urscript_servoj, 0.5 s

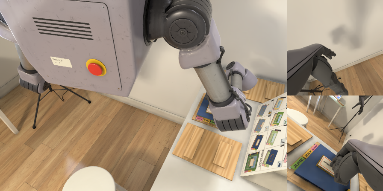R joints -2 28 85 66 -80 -88, 357 -353 785, 0 1 -100, 17 99 1, 0, tips 21 44 80, 20 45 124, 5 44 74, -11 40 66, -27 37 59. L joints 0 21 100 19 -62 4, 487 386 893, 0 0 -100, -100 0 0, 96, tips 15 12 123, 26 -105 124, 5 -106 125, -16 -106 122, -40 -102 103. Torso joints 644. Base. Camera -405 -270 1619, 65 23 -73, 29 -96 -5
servoj([-0.0417, 0.4855, 1.4825, 1.1452, -1.3982, -1.5413]) # right
rq_move(255) # right
set_thumb([0.021, 0.044, 0.080]) # right
set_index([0.020, 0.045, 0.124]) # right
set_middle([0.005, 0.044, 0.074]) # right
set_ring([-0.011, 0.040, 0.066]) # right
set_little([-0.027, 0.037, 0.059]) # right
servoj([-0.0036, 0.3676, 1.7405, 0.3309, -1.0788, 0.0695]) # left
rq_move(0) # left
set_thumb([0.015, 0.012, 0.123]) # left
set_index([0.026, -0.105, 0.124]) # left
set_middle([0.005, -0.106, 0.125]) # left
set_ring([-0.016, -0.106, 0.122]) # left
set_little([-0.040, -0.102, 0.103]) # left
set_torso([0.644])
set_base([0.000, 0.000, 0.0000])

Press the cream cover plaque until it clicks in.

servoj([-0.0430, 0.4841, 1.4786, 1.1410, -1.3937, -1.5461]) # right
set_thumb([0.021, 0.045, 0.080]) # right
set_index([0.020, 0.048, 0.125]) # right
set_middle([0.005, 0.043, 0.075]) # right
servoj([-0.0044, 0.3692, 1.7436, 0.3317, -1.0811, 0.0709]) # left
set_torso([0.643])
set_base([0.000, 0.000, 0.0001])
